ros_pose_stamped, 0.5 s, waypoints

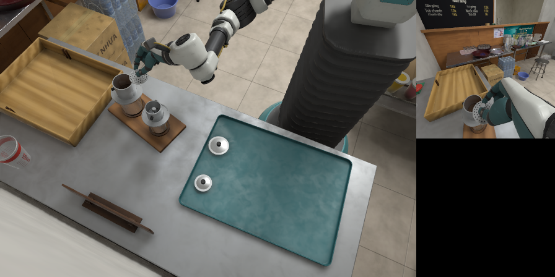R 366 -718 241, 34 -54 -77, -81 -58 5, 2, tips 16 36 124, 16 59 125, 6 45 62, -10 43 56, -22 42 51. Base. Camera 902 -380 943, -44 -10 -89, -21 98 0
pose: {position: {x: 0.3658, y: -0.7178, z: 0.2413}, orientation: {x: 0.840, y: -0.423, z: 0.290, w: 0.178}}
gripper: {position: 0.0015}
thumb: {thumb_x: 0.0157, thumb_y: 0.0357, thumb_z: 0.1241}
index: {index_x: 0.0163, index_y: 0.0594, index_z: 0.1250}
middle: {middle_x: 0.0065, middle_y: 0.0451, middle_z: 0.0623}
ring: {ring_x: -0.0101, ring_y: 0.0426, ring_z: 0.0556}
little: {little_x: -0.0219, little_y: 0.0419, little_z: 0.0507}
base: {forward: 0.0000, left: 0.0000, turn_left: 0.000}

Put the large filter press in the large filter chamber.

pose: {position: {x: 0.3476, y: -0.7441, z: 0.2295}, orientation: {x: 0.824, y: -0.456, z: 0.278, w: 0.190}}
gripper: {position: 0.0000}
thumb: {thumb_x: 0.0179, thumb_y: 0.0478, thumb_z: 0.1204}
index: {index_x: 0.0177, index_y: 0.0470, index_z: 0.1203}
middle: {middle_x: 0.0065, middle_y: 0.0451, middle_z: 0.0622}
ring: {ring_x: -0.0106, ring_y: 0.0421, ring_z: 0.0559}
little: {little_x: -0.0215, little_y: 0.0419, little_z: 0.0506}
base: {forward: 0.0000, left: 0.0001, turn_left: 0.000}
